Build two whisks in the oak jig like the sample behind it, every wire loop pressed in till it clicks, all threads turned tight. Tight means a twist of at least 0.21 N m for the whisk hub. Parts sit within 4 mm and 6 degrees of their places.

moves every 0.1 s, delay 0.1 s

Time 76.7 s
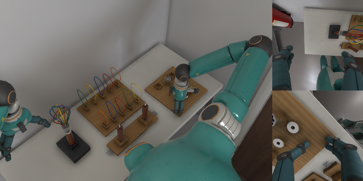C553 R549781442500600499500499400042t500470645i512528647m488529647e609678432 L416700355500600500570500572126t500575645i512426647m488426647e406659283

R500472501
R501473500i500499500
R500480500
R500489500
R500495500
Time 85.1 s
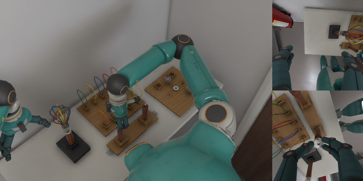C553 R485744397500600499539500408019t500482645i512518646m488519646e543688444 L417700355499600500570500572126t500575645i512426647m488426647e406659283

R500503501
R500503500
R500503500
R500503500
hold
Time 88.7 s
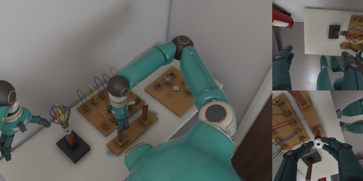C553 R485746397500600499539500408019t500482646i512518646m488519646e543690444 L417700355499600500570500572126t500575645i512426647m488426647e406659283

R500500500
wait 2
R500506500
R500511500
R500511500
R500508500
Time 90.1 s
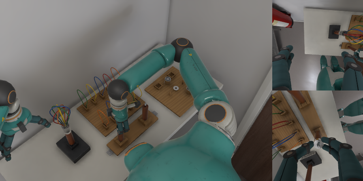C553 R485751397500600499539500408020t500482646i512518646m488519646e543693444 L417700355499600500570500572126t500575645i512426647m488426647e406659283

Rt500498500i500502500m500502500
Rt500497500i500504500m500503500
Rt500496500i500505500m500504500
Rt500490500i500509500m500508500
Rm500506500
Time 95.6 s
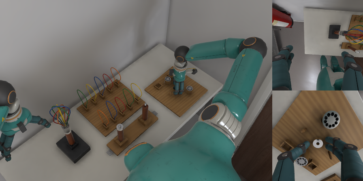C553 R551781468500600500510500400042t500470646i512528646m488529646e605684436 L417700354499600500570500572126t500575645i512426647m488426647e407659283

Rt500506499i500495500m500495500
Rt500506500i500495500m500495500
Rm500495500
Rt500505500i500495500m500495500
Rt500506500i500495500m500495500
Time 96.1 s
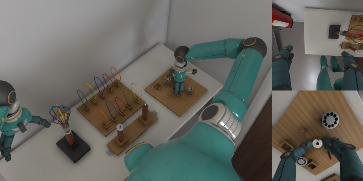C553 R551781468500600500510500400029t500478646i512524646m488524647e605684436 L417700354499600500570500572126t500575645i512426647m488426647e407659283

Rm500495500
Rt500506500i500496500m500495500
Rt500506499i500496500m500495500
Rt500501499i500495500m500495500
Rt500503499i500499500m500498500
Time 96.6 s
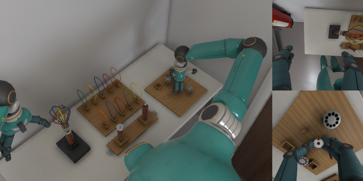C553 R551781468500600500510500400020t500482646i512520647m488518647e605683435 L417700354499600500570500572126t500575645i512426647m488426647e407659283

Rt500507498i500497499m500497499
Rt500511496i500496498m500496498
R501503500i500495498m500495498
R501498500i500494498m500494498
R500490499
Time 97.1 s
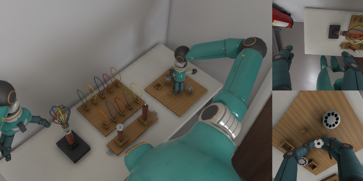C553 R551781468500600500510500400018t500483645i512519646m488518646e605683435 L417700355499600500570500572126t500575645i512426647m488426647e407659283

R496476496m500493498
R492467491
R483467482
R474471474
R470473471
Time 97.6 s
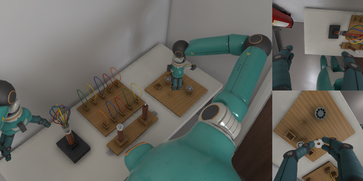C553 R544766461500600500510500400018t500483645i512519646m488517646e607678434 L417700354499600500570500572126t500575645i512426647m488426647e407659283

R469473470
R469473470
R470473469
R470474470e481501510
R469474470e478499511
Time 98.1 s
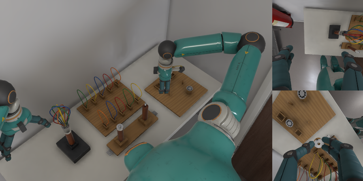C553 R527751445500600500510500400018t500483645i512519646m488517646e600678437 L417700355499600500570500572126t500575645i512426647m488426647e407659283

R469475469e474502512
R469476469
R469485468
R470493470
R474499475
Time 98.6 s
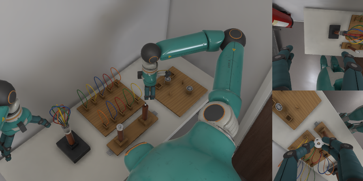C553 R510741428500600500510500400018t500483645i512519646m488517646e583681444 L417700355499600500570500572126t500575645i512426647m488426647e407659283

R480502481
R489505489
R496507496499500501500
hold
R501502501
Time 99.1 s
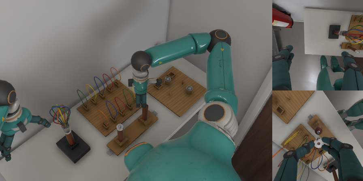C553 R505743423500600499510500400018t500483645i512519646m488517646e576684446 L417700355499600500570500572126t500575645i512426647m488426647e407659283

hold
hold
hold
R504500500
R509501500
R511501500
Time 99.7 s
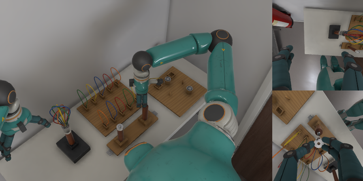C553 R507744423500600499510499400018t500483645i512519646m488517646e578683445 L416700355499600500570500572126t500575645i512426647m488426647e407659282

R511500501
R510500501
R508500500
R504501500500500499500
R501503500
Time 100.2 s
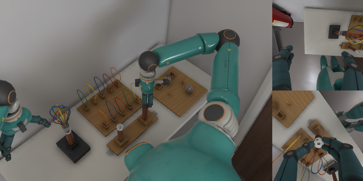C553 R511744423500600499510499400018t500483645i512519646m488517646e583682444 L417700355499600500570500572126t500575645i512426647m488426647e407659282

R500504500
R500503500
R500503500
R500503500
hold
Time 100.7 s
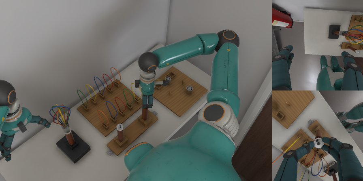C553 R511745423500600500510499400018t500484645i512519646m488517646e583683444 L417700354499600500570500572126t500575645i512426647m488426647e407659282

hold
hold
R500499501t500507498i500493498
R499496501
R499498501
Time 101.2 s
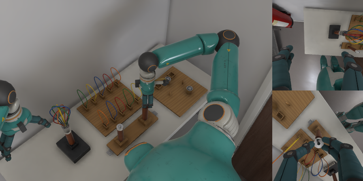C553 R511745423501600499510499400018t500483645i512519646m488517646e582683444 L417700355499600500570500572126t500575645i512426647m488426647e407659283

R499501500
R500503500
R500503500
R500503500
R500503500
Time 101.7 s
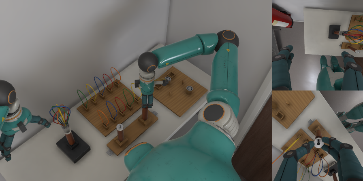C553 R511746423500600499510499400018t500483645i512519646m488517646e582683445 L417700355499600500570500572126t500575645i512426647m488426647e407659283

hold
hold
hold
R500505500
R500511500
R500512500
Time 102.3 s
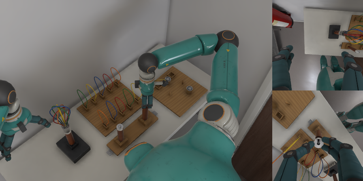C553 R511748423500600499510499400018t500483645i512519646m488517646e582685445 L417700354499600500570500572126t500575645i512426647m488426647e407659282

R500509500
R500504500
hold
hold
Rt500504499i500497499m500496499
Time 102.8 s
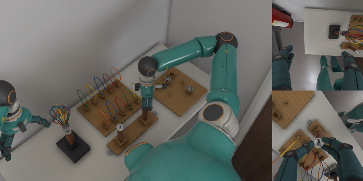C553 R511751423500600499510499400018t500483645i512519646m488517646e582686445 L417700355499600500570500572126t500575645i512426647m488426647e407659282

Rt500501500i500499500m500499500
Rt500499500i500502500m500502500
Rt500497500i500503500m500503500
Rt500496500i500504500m500504500
Rt500491500i500508500m500508500
Rt500488500i500510500m500511500
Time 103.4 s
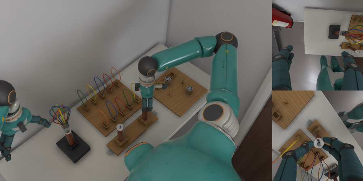C553 R511751423500600499510499400029t500477646i512524646m488522647e582686445 L417700355499600500570500572126t500575645i512426647m488426647e407659283

Ri500507501
Rm500505500
Ri500501500
hold
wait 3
R500494500
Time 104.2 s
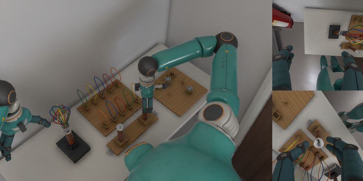C553 R511751423500600499510499400046t500468646i512531646m488531647e582686445 L417700355499600500570500572126t500575645i512426647m488426647e407659283

R500482500
R502476504500493500500
R506480510500481500500e510486496
R509488516501469500500e515489495
R512496520501461500500e517493494
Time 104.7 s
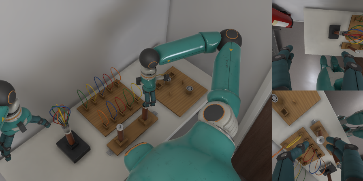C553 R514742428500600500542500409046t500468646i512531646m488531647e586680443 L417700355499600500570500572126t500575645i512426647m488426647e406659283

R512502522500458500500
R513507523500457500500
R513509523501457500500
R513511522501457500500
R513513522501456500500
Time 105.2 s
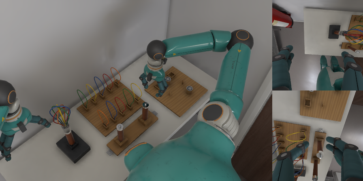C553 R520745439500600499591500460046t500468646i512531646m488531647e595680440 L417700355499600500570500572126t500575645i512426647m488426647e406659283

R512513522501456500500
R512513522501456499500
R512513522501457500500
R513513523501457500500
R513513523501457500500
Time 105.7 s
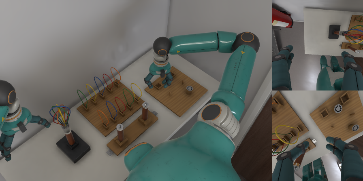C553 R527753451500600500592500538046t500468646i512531646m488531647e599680438 L417700355499600500570500572126t500575645i512426647m488426647e406659283

R513514522501456500500
R513514522501456500500e503499498
R513513522501457499500
R512512522501457500500
R512515521500457500500
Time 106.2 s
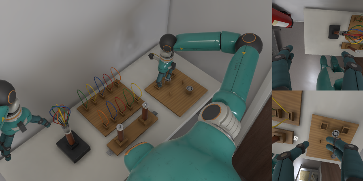C553 R534760463500600500536500593046t500468646i512531646m488531647e601681437 L417700354499600500570500572126t500575645i512426647m488426647e407659282

R512513523500456500500
R512512521501459499500
R511511518501464500500
R509509515501469500500
R507508512501476500500
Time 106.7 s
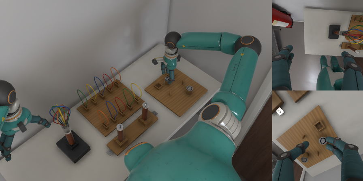C553 R540766474500600499467501594046t500468646i512531646m488531647e601684438 L417700355499600500570500572126t500575645i512426647m488426647e407659282

R504505509500482500500
R503503506500489500500
R502502503501494500500
hold
hold
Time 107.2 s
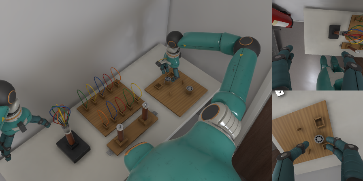C553 R542768477500600500449500586046t500468646i512531646m488531647e601685438 L417700355499600500570500572126t500575645i512426647m488426647e407659282

hold
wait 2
R499509501
R498518502
R498520501
R499516501500500500500
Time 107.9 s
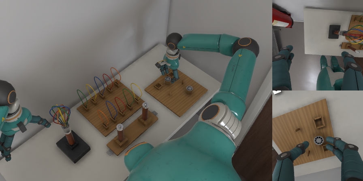C553 R541773477500600500449500586046t500468646i512531646m488531647e599688439 L417700355499600500570500572126t500575645i512426647m488426647e407659282

R500513500
R500509499
hold
R500501500
hold
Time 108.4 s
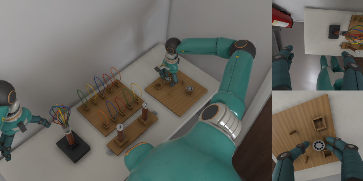C553 R541778477500600500449500586046t500468646i512531646m488531647e599690439 L417700355499600500570500572126t500575645i512426647m488426647e407659282

hold
Rt500505500i500496500m500496500
Rt500506500i500495500m500495500
Rt500506500m500495500
Rt500506500i500495500m500495500
Rt500506500i500495500m500495500
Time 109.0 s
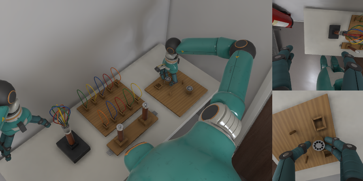C553 R541778477500600500449500586034t500475646i512526646m488525647e599690439 L417700355499600500570500572126t500575645i512426647m488426647e407659282

Rt500506500i500495500m500495500
Rt500506500i500495500m500495500
Rt500506500i500495500m500495500
Rt500502499i500499500m500499500
Rt500507497i500496498m500495498
Rt500513494i500491497m500490496
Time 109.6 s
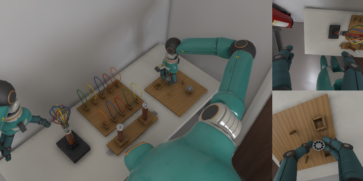C553 R541778477500600500449500586024t500480646i512521647m488521647e599690439 L417700354499600500570500572126t500575645i512426647m488426647e407659282

Rt500517493i500488496m500487495
R500499500i500488496
R500494500
R499487499
R495478494500497500500
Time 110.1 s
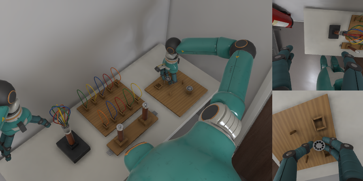C553 R541776477500600500449500586021t500482645i512520646m488520646e599689439 L417700355499600500570500572126t500575645i512426647m488426647e407659282

R490470486500494500500e502484498
R483468476500490500500e501483498
R477470468500487499500
R474469466500486500500
R474470465499486500500
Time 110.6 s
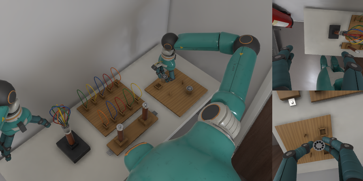C553 R532761466500600500435500576021t500482645i512520646m488520646e599682439 L417699354499600500570500572126t500575645i512426647m488426647e407659282

R474471465499486500500
R473471464500485500500
R473474463500484500500
R472477462499484500500
R470484460499484500500
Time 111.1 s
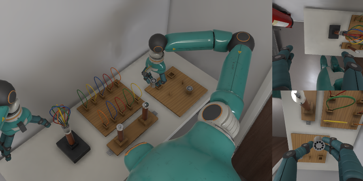C553 R518745446500600500417500555021t500482645i512520646m488520646e591682442 L417700355499600500570500572126t500575645i512426647m488426647e407659283

R469490459500483500500e466506511
R469493459500483500500e461506510
R468493458500483500500e457507509
R469493457499483500500e454506506
R469494458499482500500
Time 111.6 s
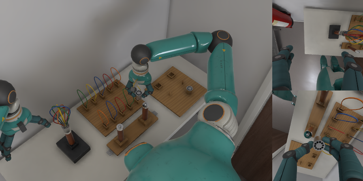C553 R501740424500600500404500526021t500482645i512520646m488520646e570686447 L417700355499600500570500572126t500575645i512426647m488426647e406659283

R471494460500483500500
R474494464500486500500
R478497471499489500500
R483500478499491500500
R491504488500494501500
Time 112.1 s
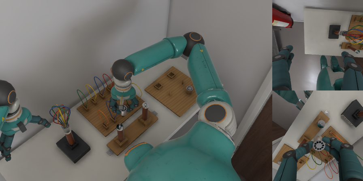C553 R487738405501600499400501500021t500482645i512520646m488520646e548688446 L416700354499600500570500572126t500575645i512426647m488426647e406659283

R497507496
R500506499
hold
hold
hold
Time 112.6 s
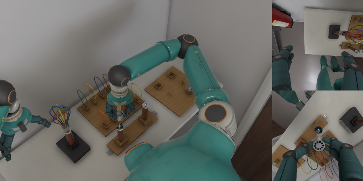C553 R486740403500600500400500496021t500482645i512520646m488520646e547689445 L417700355499600500570500572126t500575645i512426647m488426647e406659283

hold
R499500496
R499501491
R499502488
R500502489
R500501490
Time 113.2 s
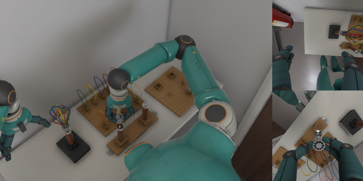C553 R485741398500600500400500496021t500482645i512520646m488520646e544690445 L416700354499600500570500572126t500575645i512426647m488426647e406659283

R499501492
R499502495
R500503498
R500504500
R500504500
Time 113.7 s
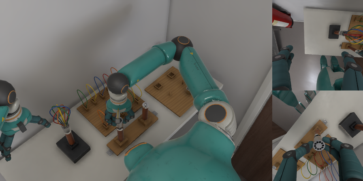C553 R485742396500600500400500496021t500482645i512520646m488520646e542691444 L417700355499600500570500572126t500575645i512426647m488426647e406659283

R500503500
R500502500
hold
R500501500
hold
